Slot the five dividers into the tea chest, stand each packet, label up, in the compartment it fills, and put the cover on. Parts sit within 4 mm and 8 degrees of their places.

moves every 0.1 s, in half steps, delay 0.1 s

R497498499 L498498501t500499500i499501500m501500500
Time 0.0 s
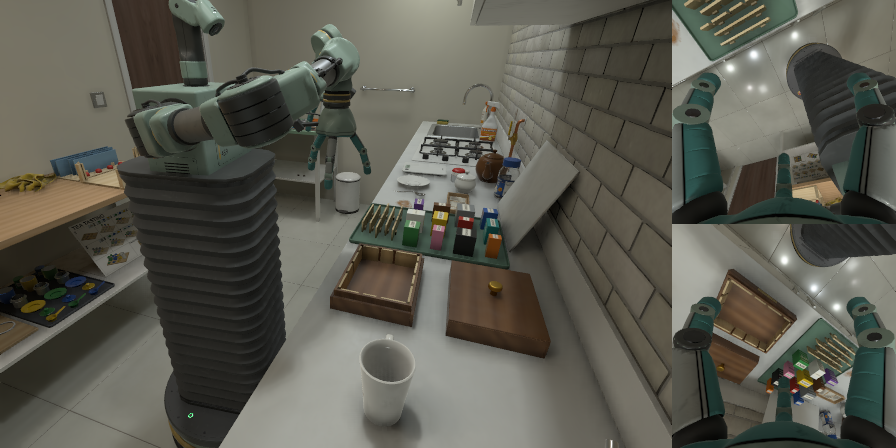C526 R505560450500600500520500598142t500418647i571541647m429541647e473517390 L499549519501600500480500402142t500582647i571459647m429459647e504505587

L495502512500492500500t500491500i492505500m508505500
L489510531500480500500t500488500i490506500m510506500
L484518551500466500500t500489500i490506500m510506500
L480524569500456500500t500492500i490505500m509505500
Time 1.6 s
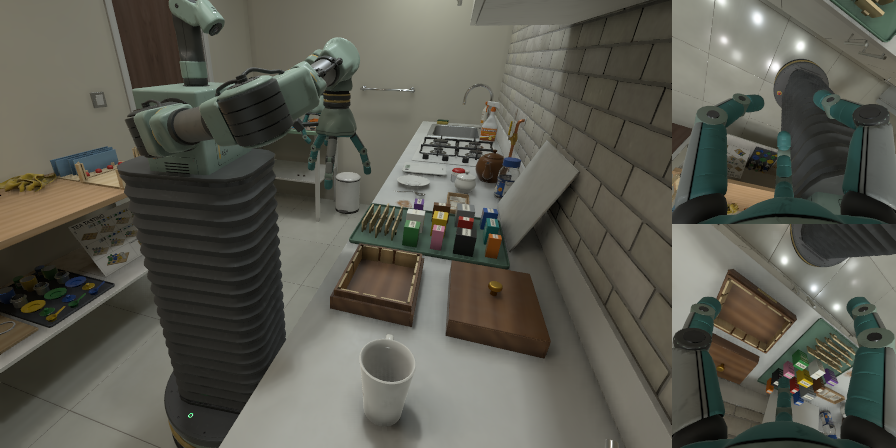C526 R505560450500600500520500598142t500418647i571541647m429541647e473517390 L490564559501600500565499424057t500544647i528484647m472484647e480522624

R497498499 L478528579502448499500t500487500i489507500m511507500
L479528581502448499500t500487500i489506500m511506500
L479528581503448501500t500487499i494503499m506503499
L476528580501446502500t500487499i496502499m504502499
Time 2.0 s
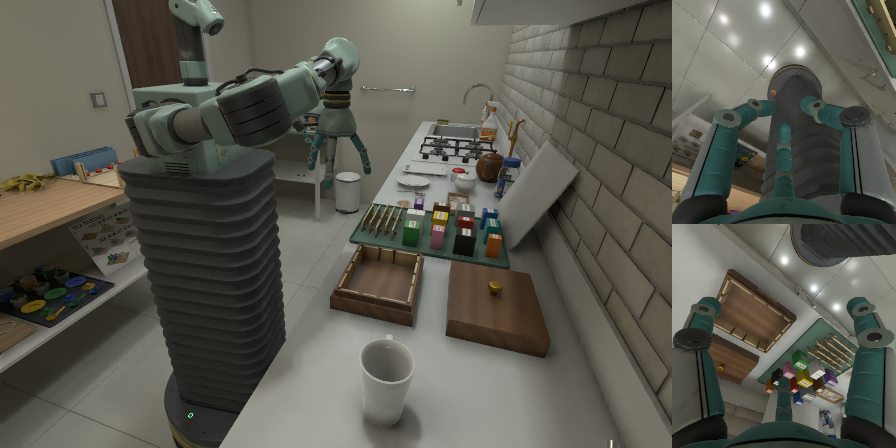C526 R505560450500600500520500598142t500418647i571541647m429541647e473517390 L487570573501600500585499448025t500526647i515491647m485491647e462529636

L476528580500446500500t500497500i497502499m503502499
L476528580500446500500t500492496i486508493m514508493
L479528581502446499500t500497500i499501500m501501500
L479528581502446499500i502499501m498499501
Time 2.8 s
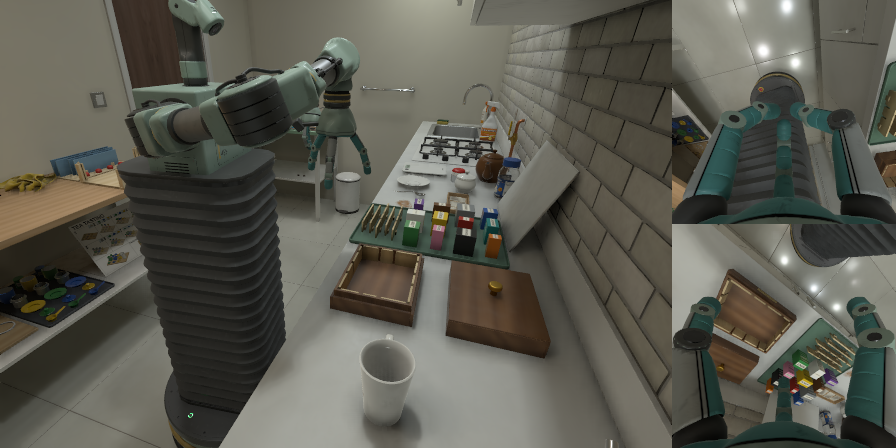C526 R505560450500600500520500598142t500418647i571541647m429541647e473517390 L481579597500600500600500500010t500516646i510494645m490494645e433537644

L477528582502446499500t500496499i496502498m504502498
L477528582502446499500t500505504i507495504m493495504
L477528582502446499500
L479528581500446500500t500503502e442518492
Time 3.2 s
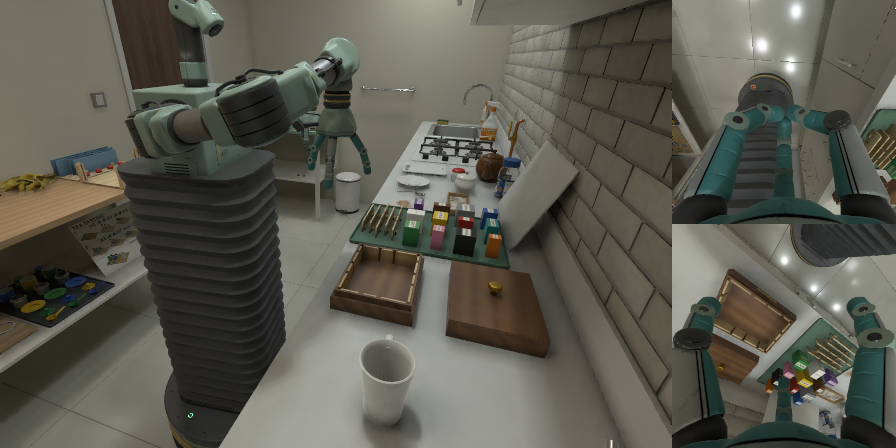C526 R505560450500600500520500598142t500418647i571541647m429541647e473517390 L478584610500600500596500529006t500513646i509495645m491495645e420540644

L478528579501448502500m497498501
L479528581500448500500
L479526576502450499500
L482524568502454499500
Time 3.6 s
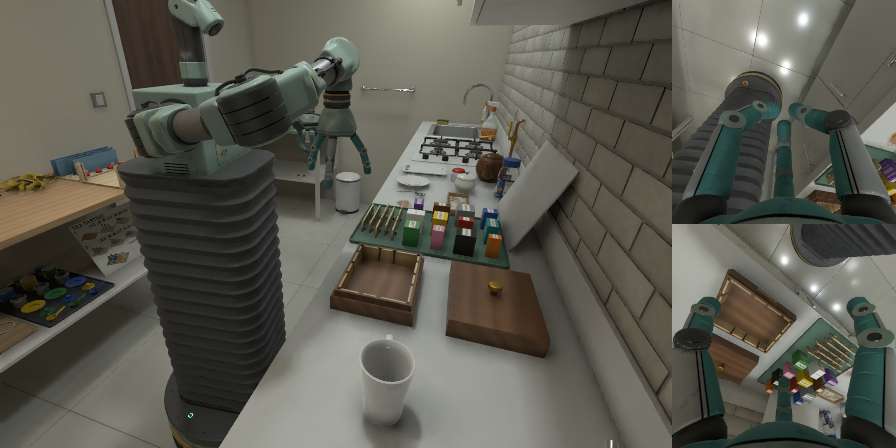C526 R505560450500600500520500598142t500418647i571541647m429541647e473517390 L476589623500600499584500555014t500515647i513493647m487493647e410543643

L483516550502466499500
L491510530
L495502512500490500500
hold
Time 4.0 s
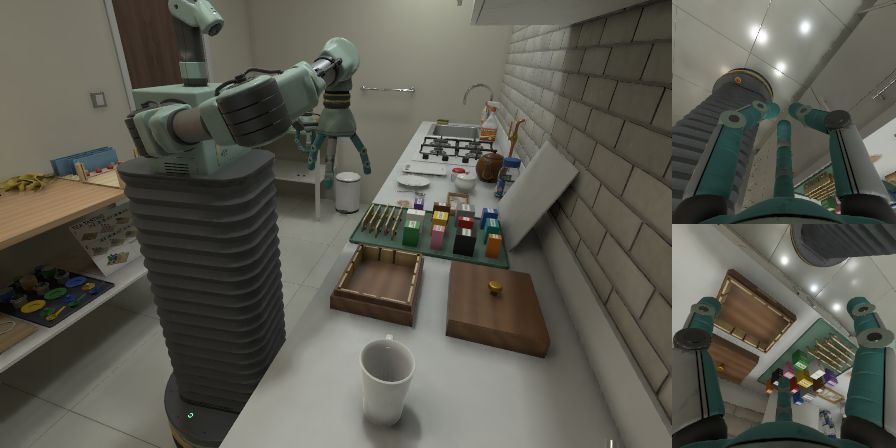C526 R505560450500600500520500598142t500418647i571541647m429541647e473517390 L473592631500600500573500569014t500515647i513493647m487493647e405544642

hold
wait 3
L495496498
L494494497
hold
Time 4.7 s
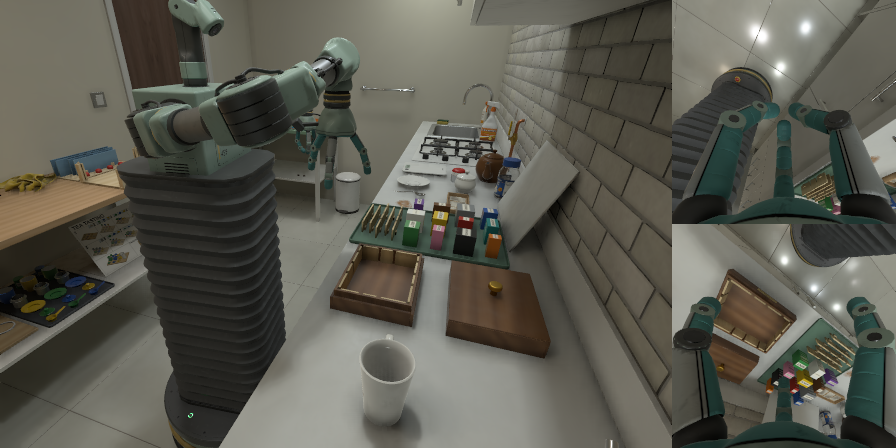C526 R505560450500600500520500598142t500418647i571541647m429541647e473517390 L474592631500600500572500570014t500515647i513493647m487493647e404544642

hold
hold
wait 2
Le501482502
Le501466502
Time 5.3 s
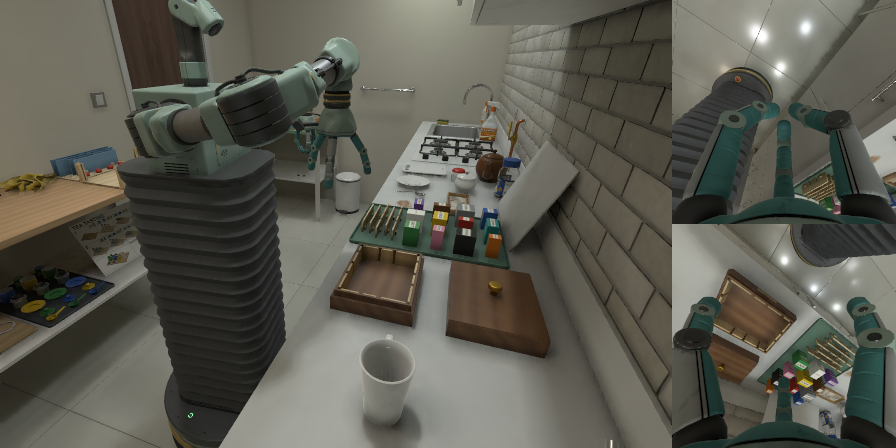C526 R505560450500600500520500598142t500418647i571541647m429541647e473517390 L473592631500600500572500570014t500515647i513493647m487493647e404544642

Le499450503
Le502448504
Le502446499
Le502446499
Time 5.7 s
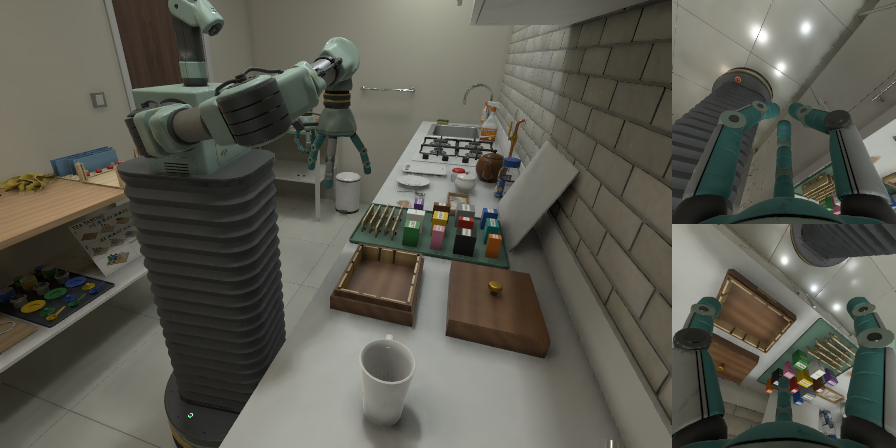C526 R505560450500600500520500598142t500418647i571541647m429541647e473517390 L473592631500600500572500570014t500515647i513493647m487493647e403536642

Le504442498
Le505446497
hold
hold
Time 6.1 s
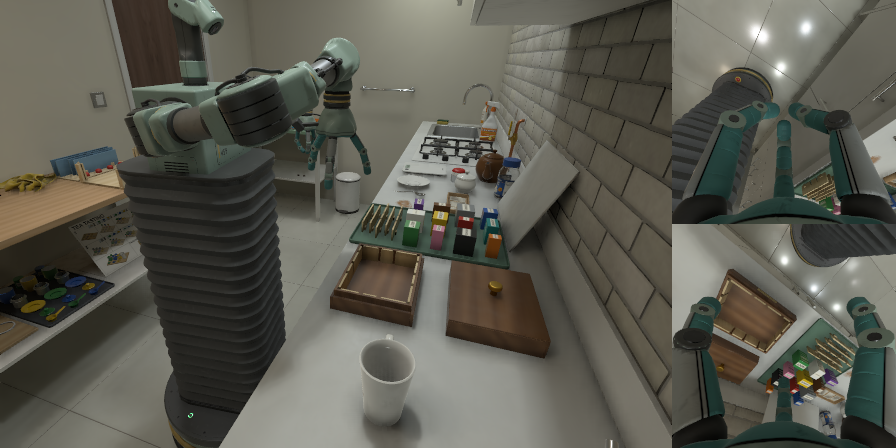C526 R505560450500600500520500598142t500418647i571541647m429541647e473517390 L473592631500600500572500570014t500515647i513493647m487493647e403530641

hold
hold
L497496499
B500500498
B499501491
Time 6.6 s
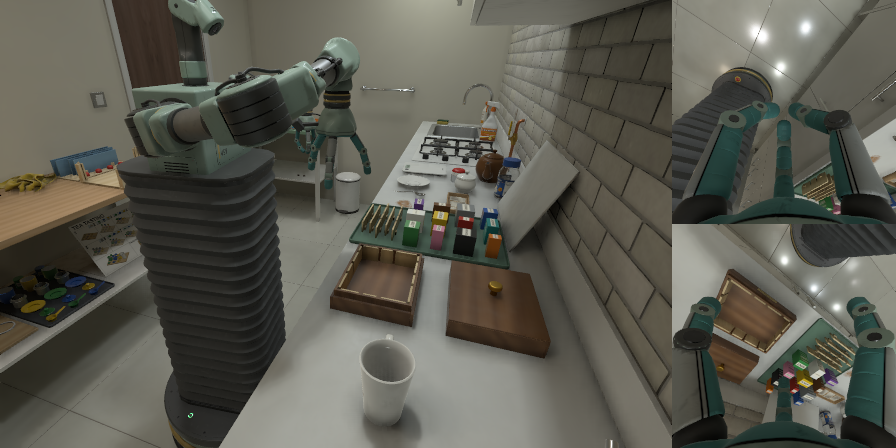C526 R505560450500600500520500598142t500418647i571541647m429541647e473517390 L473592631500600499572500570014t500515647i513493647m487493647e403527641

B498501481
B496502471
B495503462
B494504453
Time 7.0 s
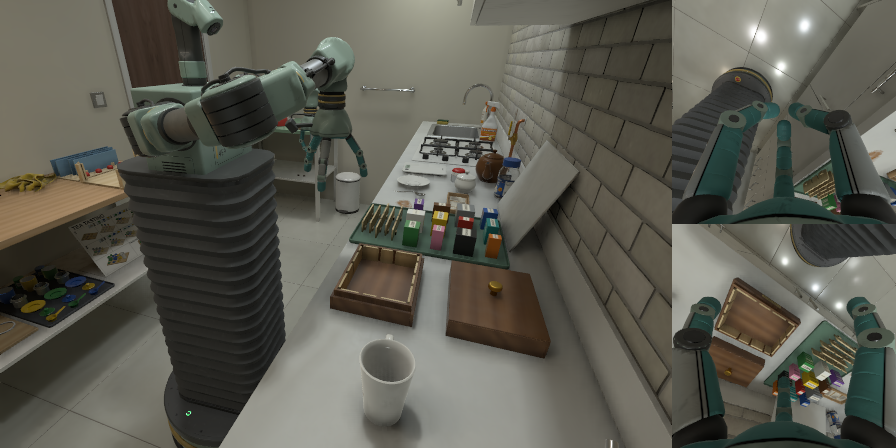C526 R501560445500600500525500597142t500418647i571541647m429541647e467517387 L480591628500600499576500565014t500515647i513493647m487493647e409527642

B494504444
B493505437
B492506430
B492506424
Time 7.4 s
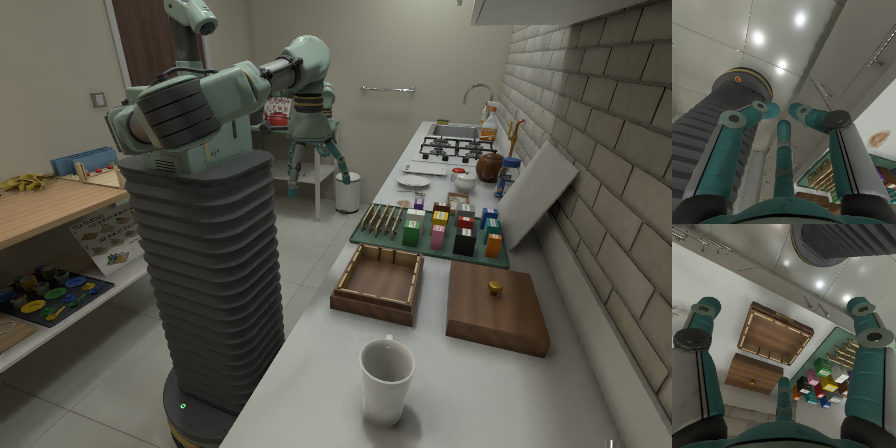C526 R489560433500600500540500592142t500418647i571541647m429541647e448517381 L496591616500600499585500553014t500515647i513493647m487493647e427527642

B491506418
B491506415
B490507412
B490507411
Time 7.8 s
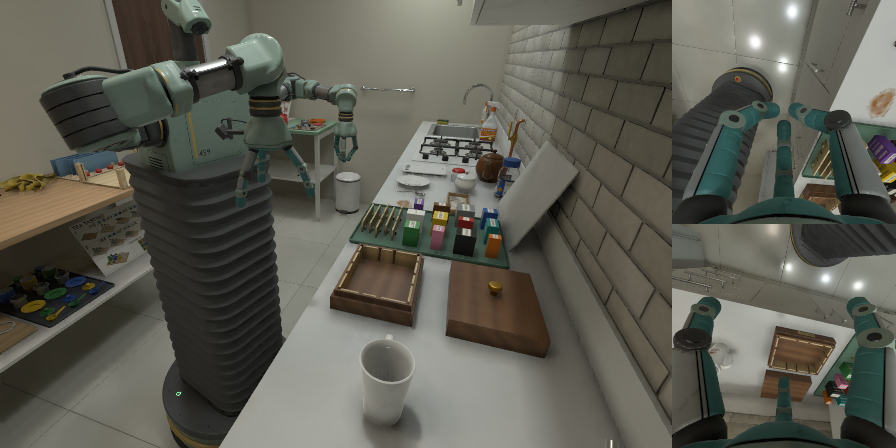C526 R469560419500600500560500580142t500418647i571541647m429541647e417517378 L517591596500600499595500532014t500515647i513493647m487493647e455527636

B490507410
B490507411
B490507413
B490507416
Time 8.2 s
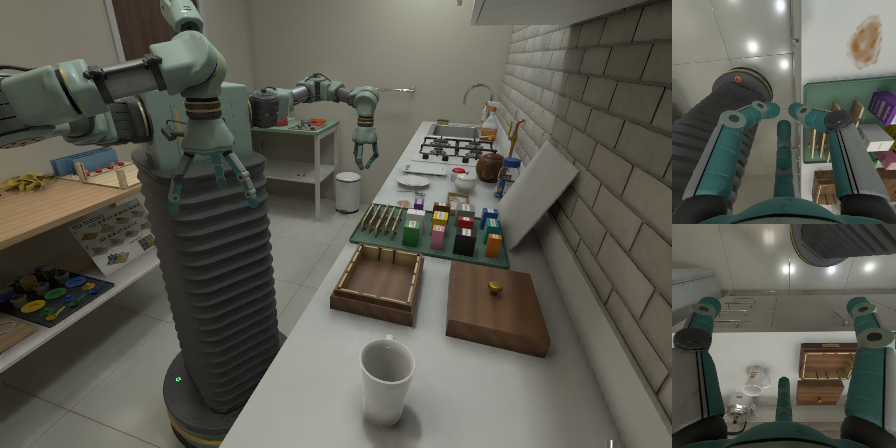C526 R443560409500600500578500563142t500418647i571541647m429541647e384517382 L534591569500600500600500508014t500515647i513493647m487493647e483527623

B491507420
B492506425
B492505431
B493505437
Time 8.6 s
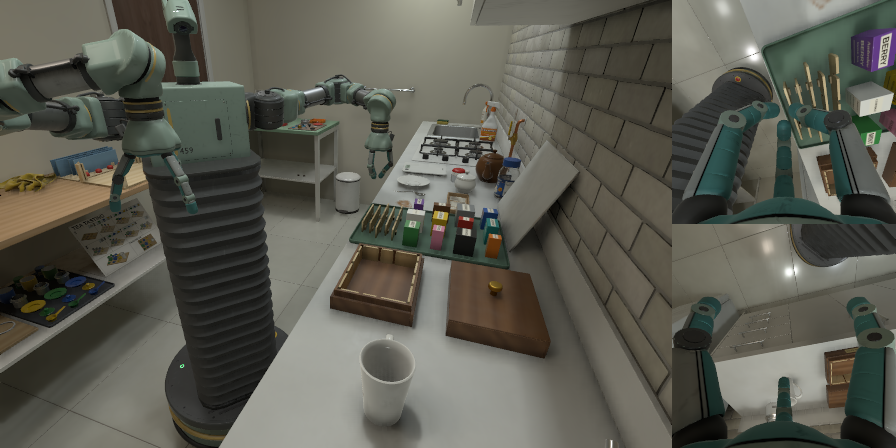C526 R417560407500600500590500543142t500418647i571541647m429541647e349517396 L543592540500600500599500484014t500515647i513493647m487493647e510527602

B494504445
B495503454
B496502464
B497502473
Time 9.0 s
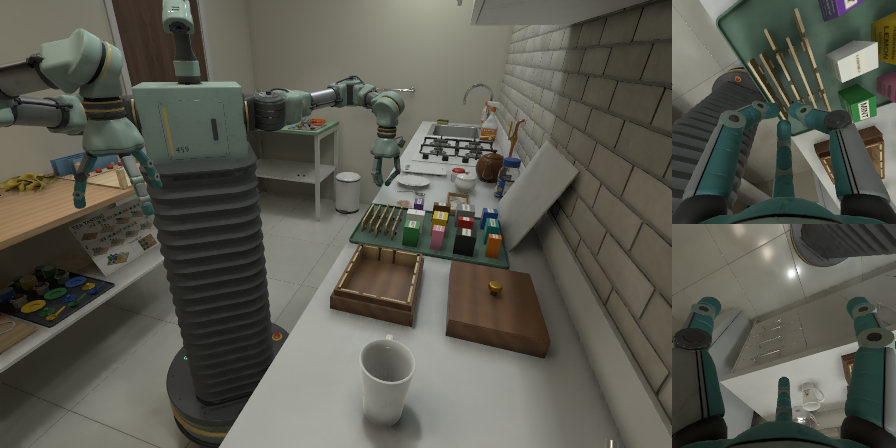C526 R402560407500600500595500530142t500418647i571541647m429541647e333517407 L545591523500600500596500471014t500515647i513493647m487493647e520527589

B498502482
hold
hold
hold
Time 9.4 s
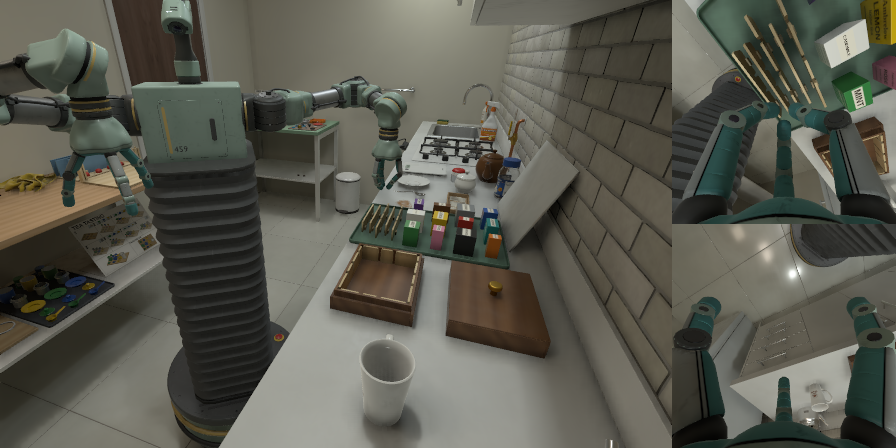C526 R399560408500600500596500527142t500418647i571541647m429541647e330517409 L545591519500600500595500468014t500515647i513493647m487493647e523527585

hold
hold
L495504503
L494516505
L494536505
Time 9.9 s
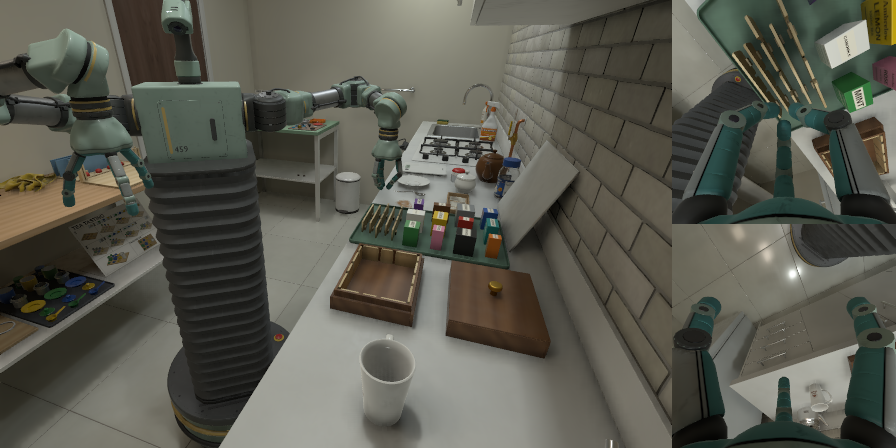C526 R399560408500600500596500527142t500418647i571541647m429541647e330517409 L545592519500600500595500468014t500515647i513493647m487493647e523527586

L496554505
L496566502
L496570502
L496564502501500497500
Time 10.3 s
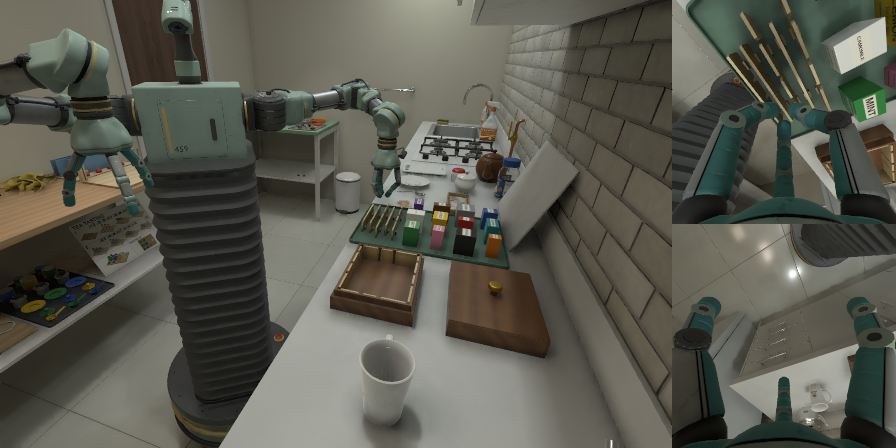C526 R399560408500600500596500527142t500418647i571541647m429541647e330517409 L545600519499600500595500468014t500515647i513493647m487493647e523529586

L496554502e511520487
L498538501e509518491
L497526499500500500500
L498516501
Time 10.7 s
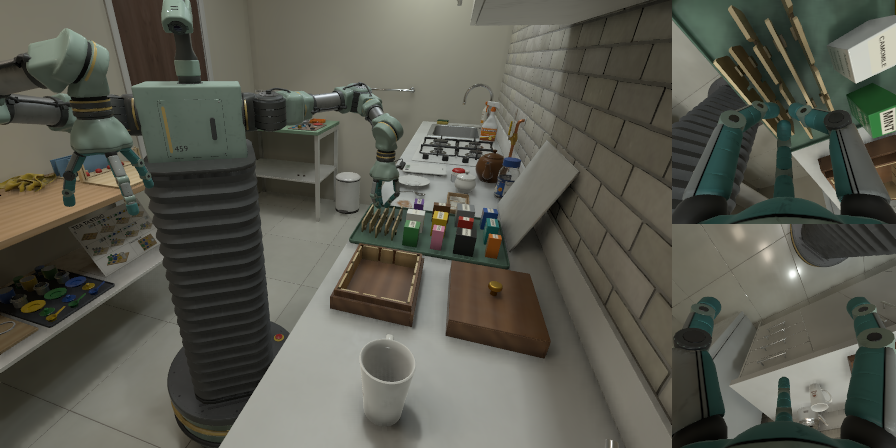C526 R399560408500600500596500527142t500418647i571541647m429541647e330517409 L545609519500600500595500468014t500515647i513493647m487493647e524531584

L496510502
L496506502
hold
hold
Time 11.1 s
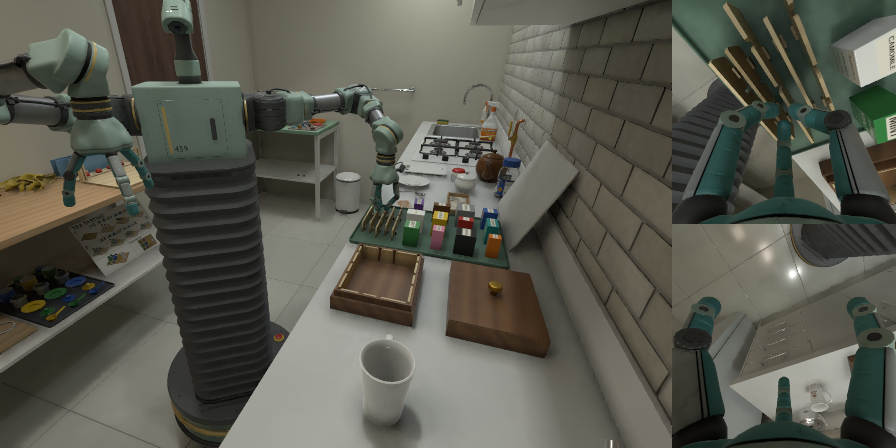C526 R399560408500600500596500527142t500418647i571541647m429541647e330517409 L545611519500600500595500468014t500515647i513493647m487493647e525532584

L498498501
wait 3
L496516502
L496532502
L496544502
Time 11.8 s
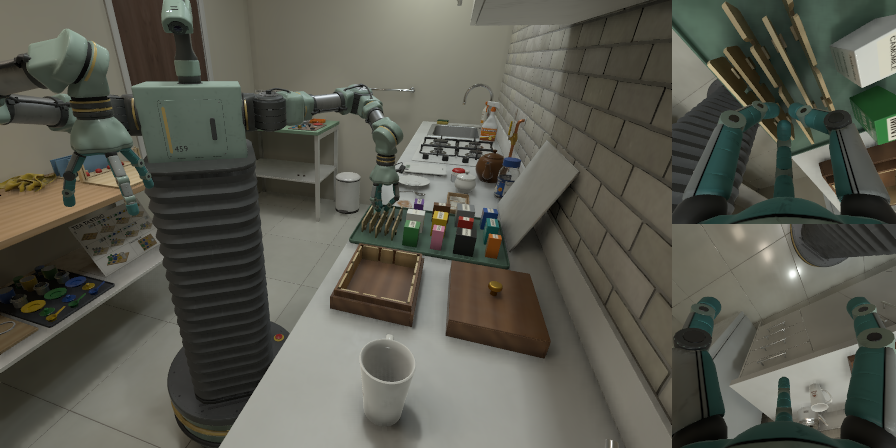C526 R399560408500600500596500527142t500418647i571541647m429541647e330517409 L545613519500600500595500468014t500515647i513493647m487493647e525533583

L498540501
L498528501
hold
hold
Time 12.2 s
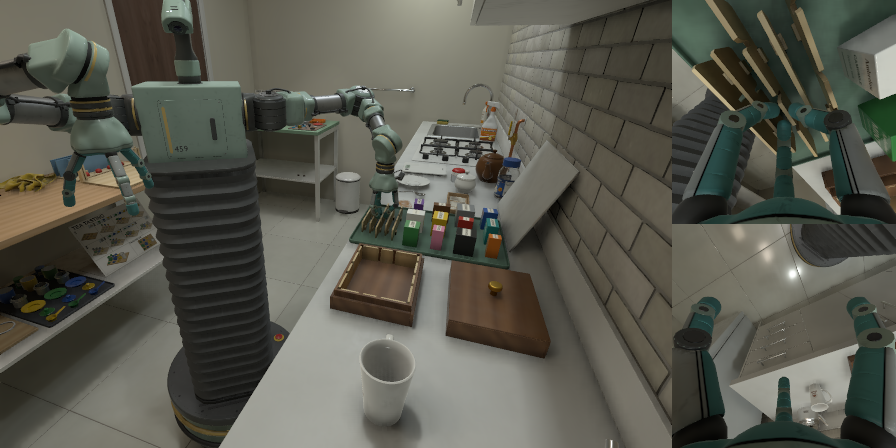C526 R399560408500600500596500527142t500418647i571541647m429541647e330517409 L545619519500600500595500468014t500515647i513493647m487493647e526534582

hold
hold
Lt500494500i495502500m504502500
hold
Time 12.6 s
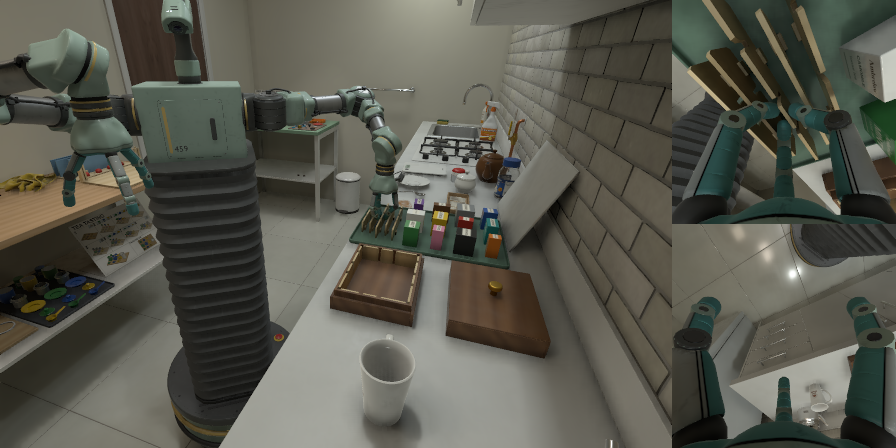C526 R399560408500600500596500527142t500418647i571541647m429541647e330517409 L545619519500600500595500468014t500515647i513493647m487493647e526534582

Lt500494500i495503500m505503500
Lt500500499i495504499m505503499
Li494504499m505504499
Li494504499m505504499
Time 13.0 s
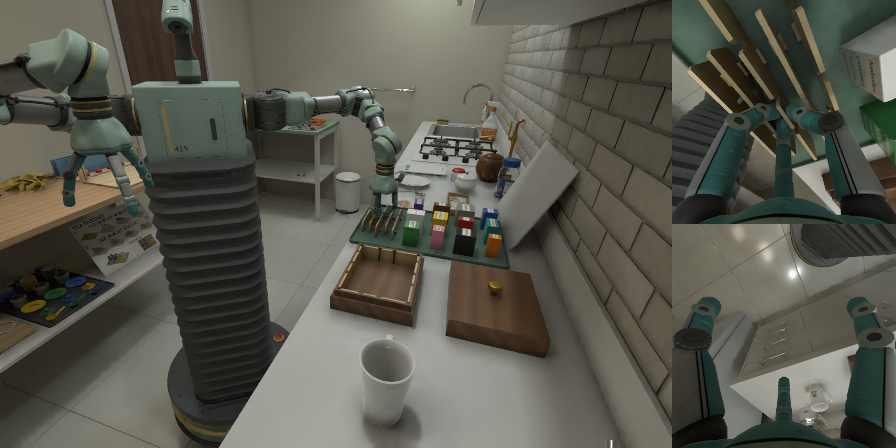C526 R399560408500600500596500527142t500418647i571541647m429541647e330517409 L545619519500600500595500468007t500512648i509494648m490493647e526534582

Lt500493497i495504496m505504497
Lt500482491i484511487m517510487
Lt500474484i473517475m527516476
Lt500473482i470518472m529518473
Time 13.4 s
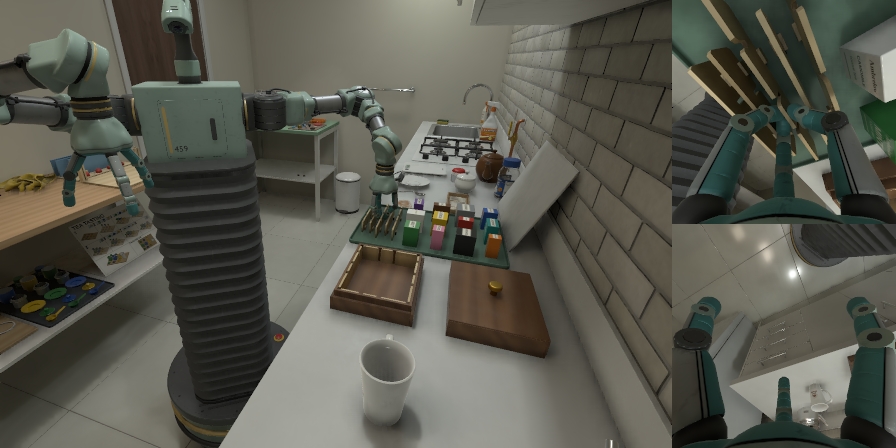C526 R399560408500600500596500527142t500418647i571541647m429541647e330517409 L545619519500600500595500468001t500511647i506496646m494496646e526534582

L496496502i471518473m528517474
Lt500474483
hold
hold
